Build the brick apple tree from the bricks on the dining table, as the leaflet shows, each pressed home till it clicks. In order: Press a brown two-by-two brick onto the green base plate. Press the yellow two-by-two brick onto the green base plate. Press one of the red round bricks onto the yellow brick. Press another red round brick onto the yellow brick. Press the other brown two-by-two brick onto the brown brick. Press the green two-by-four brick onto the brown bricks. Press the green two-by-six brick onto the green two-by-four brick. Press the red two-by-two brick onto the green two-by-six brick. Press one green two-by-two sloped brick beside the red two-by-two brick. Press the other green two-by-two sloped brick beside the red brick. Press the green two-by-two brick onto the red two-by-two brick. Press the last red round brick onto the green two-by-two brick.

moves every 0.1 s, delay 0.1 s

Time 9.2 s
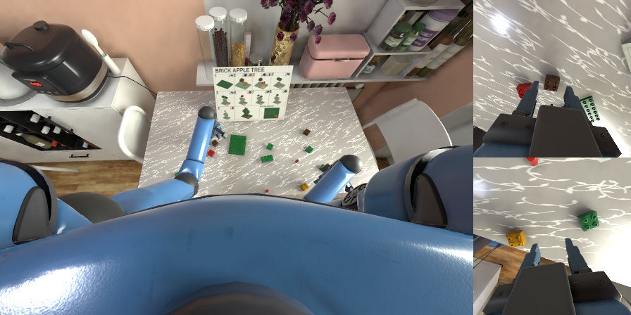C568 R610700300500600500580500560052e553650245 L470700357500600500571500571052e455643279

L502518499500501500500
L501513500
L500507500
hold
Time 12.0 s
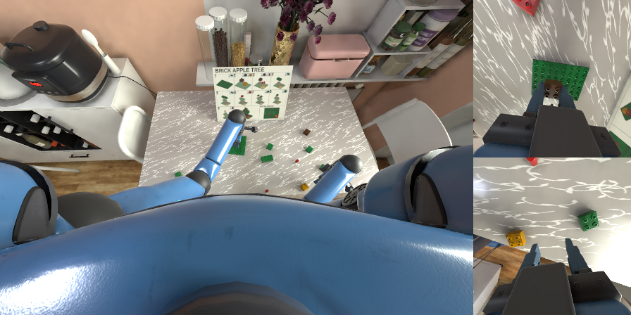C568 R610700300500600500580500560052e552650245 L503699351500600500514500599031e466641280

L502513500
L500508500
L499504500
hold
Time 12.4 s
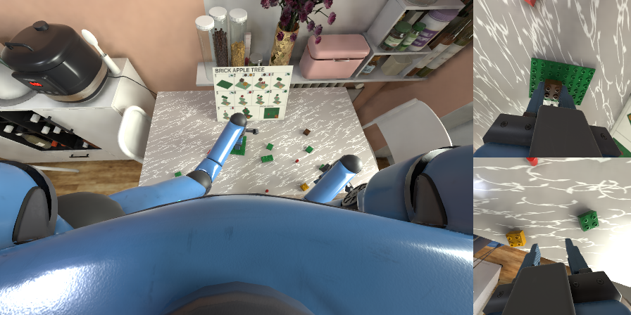C568 R610700300500600500580500560052e553650245 L504704351500600500512500599031e467640281

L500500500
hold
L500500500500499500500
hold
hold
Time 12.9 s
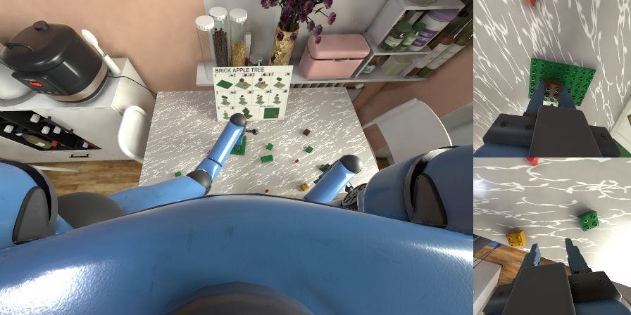C568 R610700300500600500580500560052e553650245 L504704351500600500512500599031e467641281

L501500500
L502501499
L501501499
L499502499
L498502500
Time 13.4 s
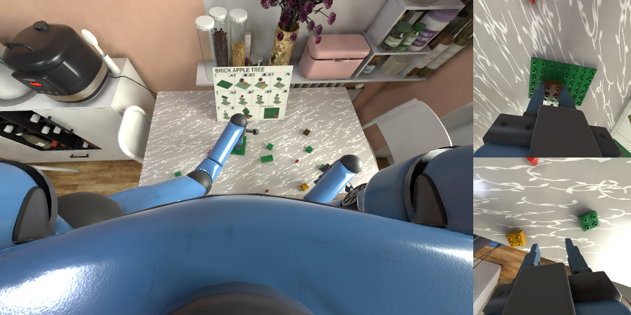C568 R610700300500600500580500560052e553650245 L504705351500600500512500599031e467640281

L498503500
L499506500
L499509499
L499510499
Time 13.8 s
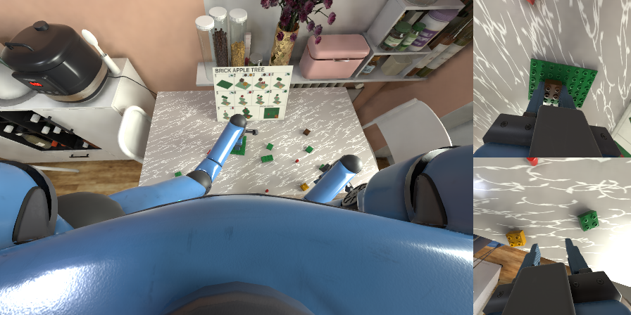C568 R610700300500600500580500560052e553650245 L504706352500600500512500599031e467640281

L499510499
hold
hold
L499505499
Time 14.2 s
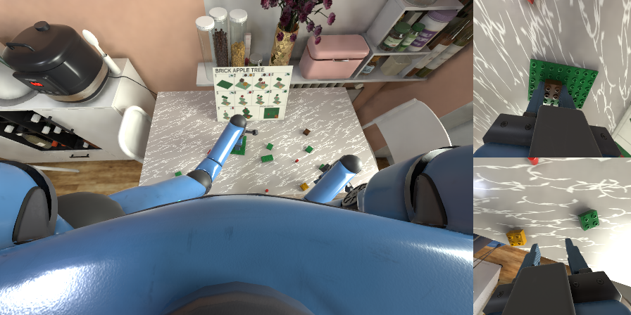C568 R610700300500600500580500560052e553650246 L504706352500600500512500599031e467640282

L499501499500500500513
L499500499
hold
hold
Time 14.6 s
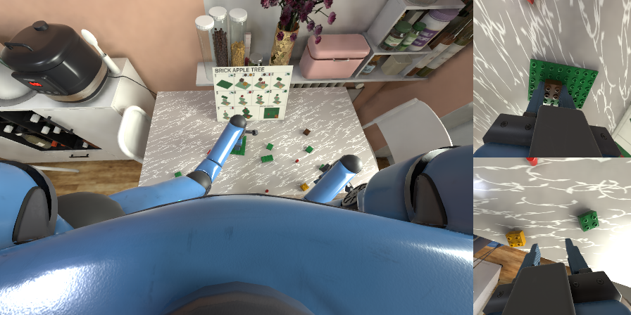C568 R610700300500600500580500560052e552650245 L503706351500600500512500599031e467641280

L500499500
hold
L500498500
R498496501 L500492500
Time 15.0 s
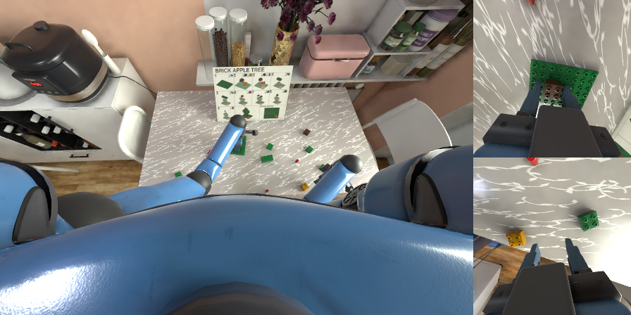C568 R610700300500600500580500560052e553650245 L504706351500600500512500599044e467641280

R495492502 L500484501
R488491503 L496474504
R482493506 L491468508500500500508
R475496509500501500500 L482467516
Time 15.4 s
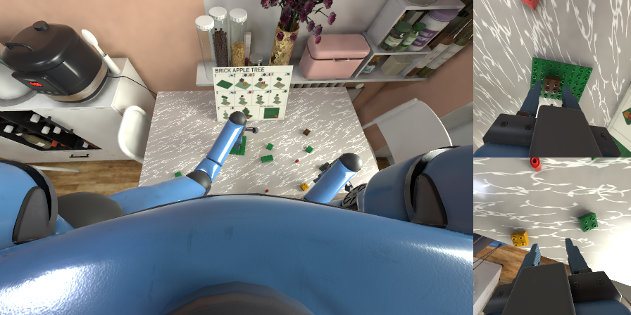C568 R607697301500600500580500560052e552650244 L503699352500600501512499599044e466641280

R469498511500502500500 L475469524
R466499511 L472469527
R465499510500501501500 L471469528
R464499505500502501500 L471469527
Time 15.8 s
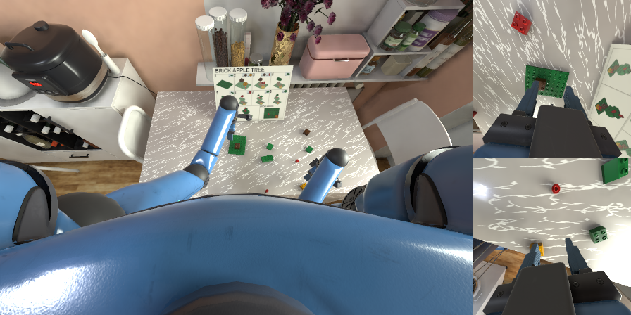C568 R595696305501600500581499559052e550650240 L493685361500600501512499599052e465638287

R463499499 L471469527
R464499493500501501500 L471468527
R466499486500502501500 L471468527
R469499481 L472468527
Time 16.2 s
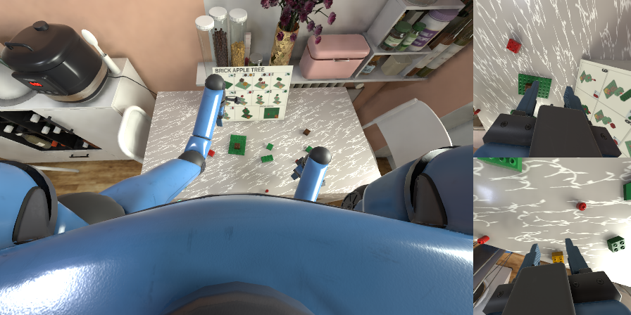C568 R579695305500600499582500557052e549649232 L480671374500600500512500599052e461631298

R472499478501501500500 L472468527
R477499478 L471469527
R481499479500501501500 L472470526
R485499484 L476473524
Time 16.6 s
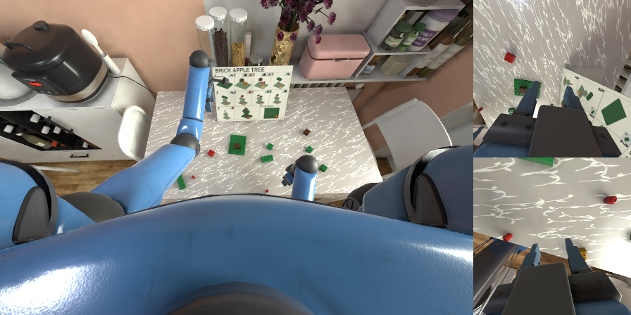C568 R566695296501600500583499555052e550645218 L467657386500600500512500599052e457622310

R489500488500501501500 L480477520
R492500492 L485483514
R495500494 L491489509
R498499497 L495494505
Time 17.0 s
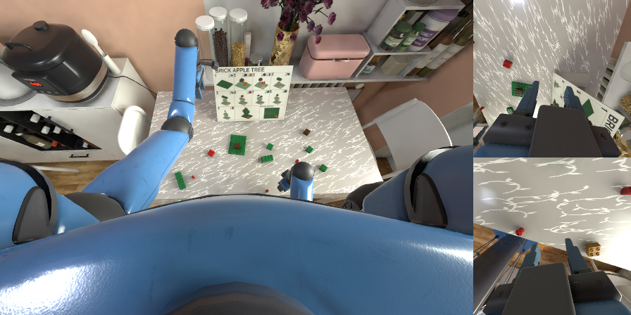C568 R561695290500600500584500554052e551642211 L458647394500600500512500599052e453612318

R499499499 L498497502
hold
L500500500
hold
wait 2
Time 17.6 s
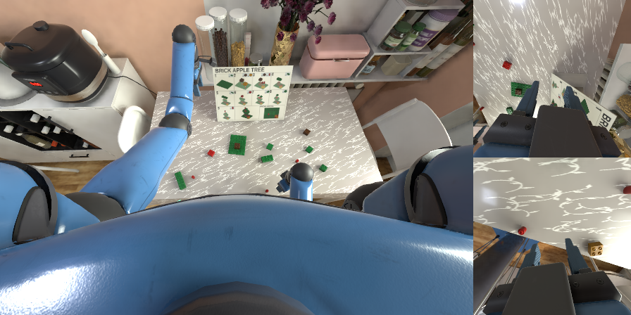C568 R560695290500600500584500554052e552642210 L457645396500600500512500599052e452610319

B500493500
B500480500
B501467501
B501458500
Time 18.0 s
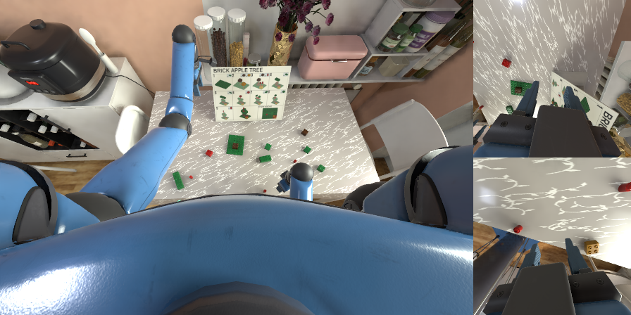C568 R562694290501600500584499554052e553642211 L458645396501600500512499599052e453610320

R505502500 B500453500
B500454500
B500461500
B500472500
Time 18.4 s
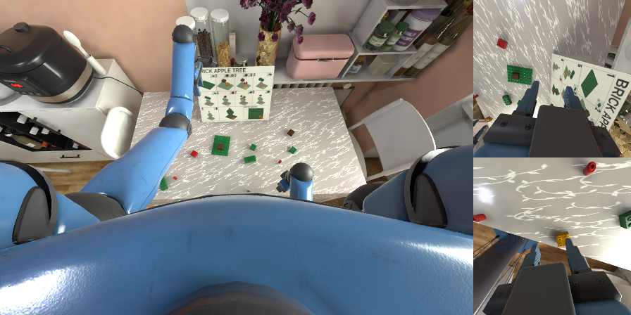C568 R559695290499600500584501554052e547642210 L456645396499600500512500599052e448610319

B500485501
hold
hold
hold
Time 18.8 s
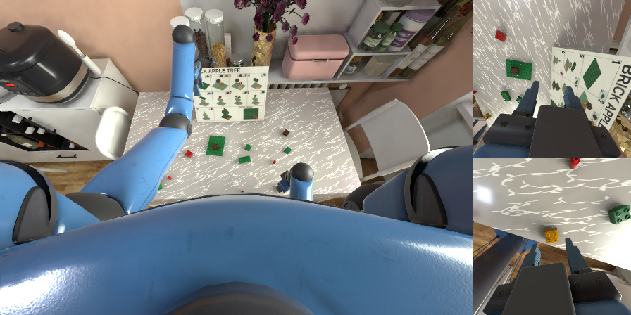C568 R560695290499600500584500554052e551642210 L456645396500600500512500599052e452610319

hold
hold
L502500500
R500505500e500505500 L500504500e500505500
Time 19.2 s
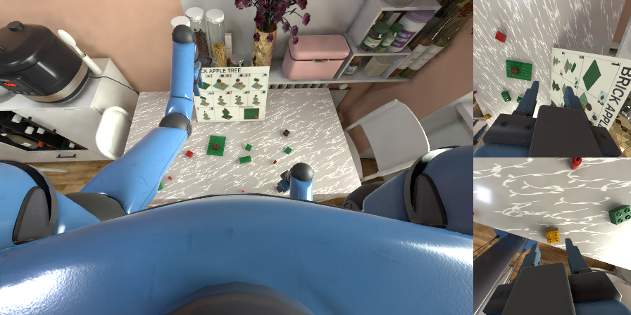C568 R560695290500600500584500554052e551642210 L456645396500600500512500599052e452610320

R499511500e500511500 L498511500e500511500
R499513500e500514500 L498514500e500514500
R500509500e500511500 L500510500e500511500
hold
